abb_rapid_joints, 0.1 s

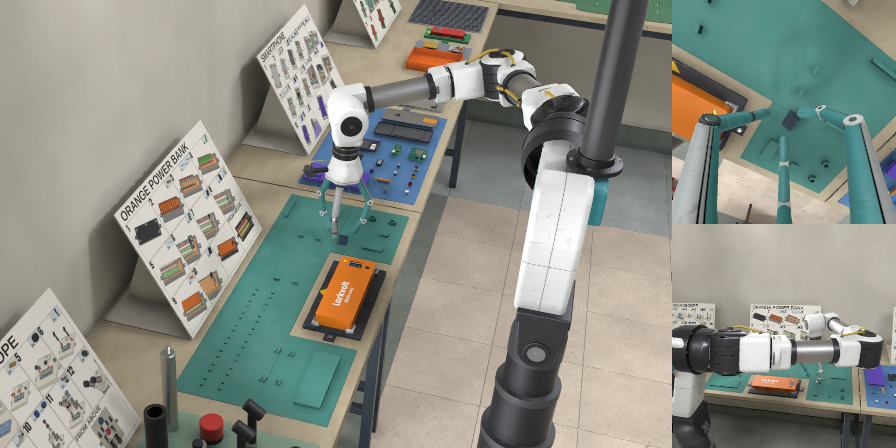R joints 66 71 -79 96 -100 78 -66, 472 -380 39, 1 0 -100, 3 -100 0, 48, tips 0 -31 200, 26 15 199, -26 15 199. Torso joints 405. Base. Camera 65 1356 1227, 20 -81 -55, -96 -27 6
MoveAbsJ [65.6,70.6,-78.8,96.0,-100.3,78.2,-65.8], vmax, fine, tool0;
g_MoveTo 48.0;
Set_thumb [0.0,-30.6,199.5];
Set_index [26.4,14.9,199.0];
Set_middle [-26.2,15.3,199.2];
Set_torso [405.2];
Set_base [0.0,0.0,0.0];

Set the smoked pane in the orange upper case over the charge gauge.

MoveAbsJ [64.8,70.1,-79.1,95.0,-100.4,77.2,-65.8], vmax, fine, tool0;
g_MoveTo 48.4;
Set_thumb [0.0,-30.5,199.1];
Set_index [26.8,15.2,199.0];
Set_middle [-26.7,15.3,199.1];
Set_base [0.1,0.0,0.0];
